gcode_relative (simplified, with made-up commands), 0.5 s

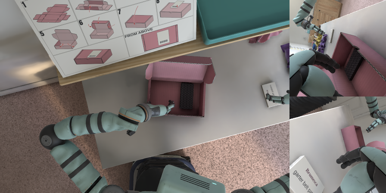R 568 -418 75, 34 17 -92, -28 96 7, 77, tips 12 -5 104, 18 84 106, 3 84 105. L 512 66 119, 44 -7 -89, 1 100 -7, 67, tips 13 0 105, 18 -79 105, 4 -80 105. Base. Camera 438 121 1184, 9 0 -100, 3 -100 0

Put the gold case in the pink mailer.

T1 G91 G1 X-0.2 Y0.4 Z0.3 A0.0 B0.0 C0.0 S76.5
T2 G91 G1 X16.5 Y101.3 Z-1.7 A0.1 B0.1 C1.2 S74.1
T2 M100 (thumb) -0.1 3.7 0.0
T2 M100 (index) 0.3 -2.8 -0.3
T2 M100 (middle) 0.0 -2.8 0.0
